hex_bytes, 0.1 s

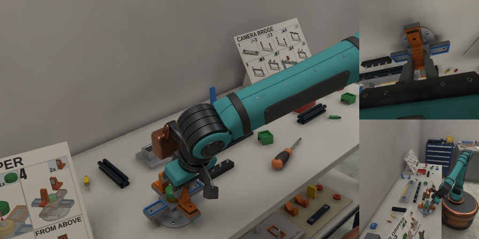R -41 516 614, -26 90 34, -80 0 -60, 21. Camera 620, -4 47 88, 100 9 0

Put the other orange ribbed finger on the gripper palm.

7FD800810800800800FFF
